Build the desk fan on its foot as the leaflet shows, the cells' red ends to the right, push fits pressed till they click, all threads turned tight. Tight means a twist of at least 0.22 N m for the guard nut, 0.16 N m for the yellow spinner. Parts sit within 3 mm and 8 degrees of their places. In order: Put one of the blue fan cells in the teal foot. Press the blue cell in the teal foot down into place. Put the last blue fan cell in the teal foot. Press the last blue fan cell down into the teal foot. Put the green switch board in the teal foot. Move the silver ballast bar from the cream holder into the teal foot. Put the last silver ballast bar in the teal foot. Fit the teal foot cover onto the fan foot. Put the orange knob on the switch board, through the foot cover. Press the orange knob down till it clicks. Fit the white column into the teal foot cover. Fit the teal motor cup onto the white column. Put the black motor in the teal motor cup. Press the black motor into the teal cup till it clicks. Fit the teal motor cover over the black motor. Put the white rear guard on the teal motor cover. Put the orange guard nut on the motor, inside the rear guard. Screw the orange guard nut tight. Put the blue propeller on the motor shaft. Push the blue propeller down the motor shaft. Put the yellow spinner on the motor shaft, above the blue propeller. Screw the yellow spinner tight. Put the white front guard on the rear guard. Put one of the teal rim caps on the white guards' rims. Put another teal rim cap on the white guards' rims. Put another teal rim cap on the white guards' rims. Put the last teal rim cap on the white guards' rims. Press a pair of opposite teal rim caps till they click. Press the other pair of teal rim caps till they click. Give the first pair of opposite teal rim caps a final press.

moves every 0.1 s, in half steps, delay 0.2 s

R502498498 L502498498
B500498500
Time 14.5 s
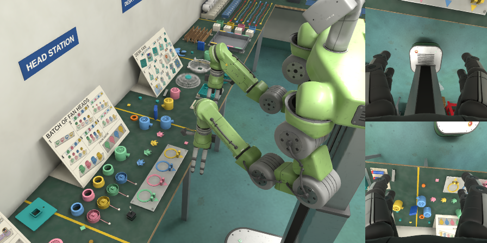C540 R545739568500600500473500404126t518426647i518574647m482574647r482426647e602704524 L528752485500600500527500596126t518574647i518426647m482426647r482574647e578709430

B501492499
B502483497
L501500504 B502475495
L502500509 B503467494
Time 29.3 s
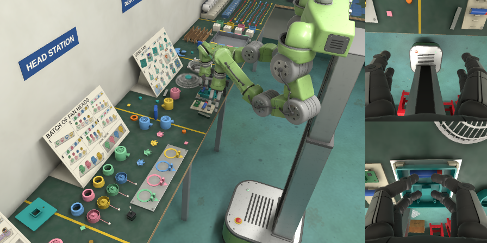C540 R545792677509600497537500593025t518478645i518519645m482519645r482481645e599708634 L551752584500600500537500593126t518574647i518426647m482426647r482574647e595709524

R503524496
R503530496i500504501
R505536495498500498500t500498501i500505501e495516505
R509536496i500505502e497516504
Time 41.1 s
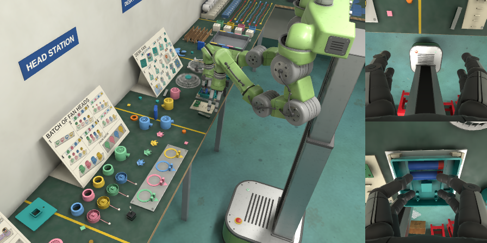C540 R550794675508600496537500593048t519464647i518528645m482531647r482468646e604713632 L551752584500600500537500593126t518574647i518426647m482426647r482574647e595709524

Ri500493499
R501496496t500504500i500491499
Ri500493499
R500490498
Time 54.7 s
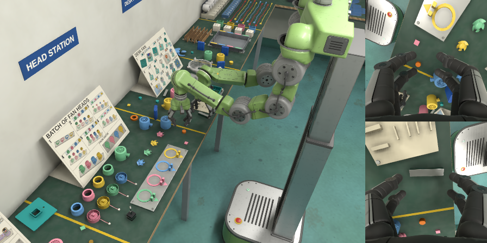C540 R537794615500600500584500445085t519449647i518550646m482551646r482449647e614725606 L505769562500600500400500491036t518526646i518474647m482474647r482526647e572722528

hold
hold
R504514501
R506528501500502500500
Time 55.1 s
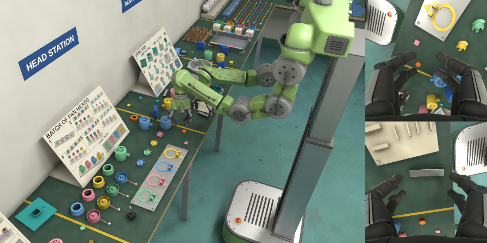C540 R537794615500600500584500445085t519449647i518550646m482551646r482449647e614725606 L505768562500600500400500491036t518526646i518474647m482474647r482526647e572722528

R506528501
R504518499
R502508498
hold
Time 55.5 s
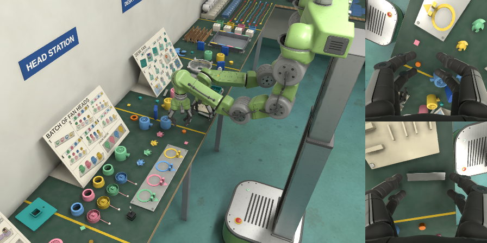C540 R538798615500600500583500444085t519449647i518550646m482551646r482449647e614726606 L505768562500600500400500491036t518526646i518474647m482474647r482526647e572722528

hold
Rt500505500i500497500m500496500r500503500
Rt500507500i500495500m500494500r500505500
Ri500495500r500505500
Rt500502500i500495500m500494500r500505500
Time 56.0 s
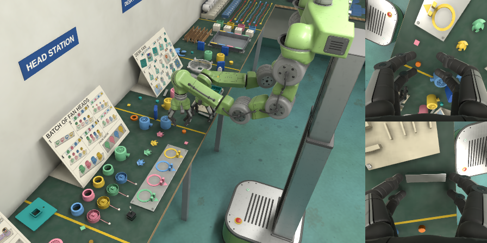C540 R538799615500600500583500444082t519452647i518549646m482549646r482451646e614726606 L505768562500600500400500491036t518526646i518474647m482474647r482526647e572722528

Ri500495500m500494500r500505500
Rt500501500i500495500m500494500r500505500
Rt500503500i500495500m500495500r500505500
Rt500505500i500500501m500495500r500505500
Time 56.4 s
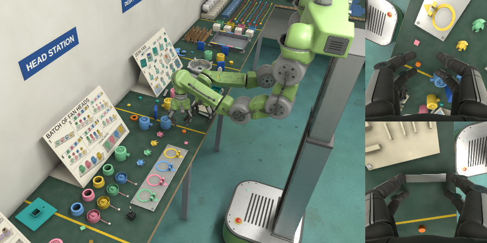C540 R538799615500600500583500444073t519455647i518544646m482542646r482457646e614726606 L505768562500600500400500491036t518526646i518474647m482474647r482526647e572722528

Rt500499500m500495500r500505500
Rt500499500m500495500r500505500
Ri500500499m500495500r500505500
Ri500501499m500495500r500505500
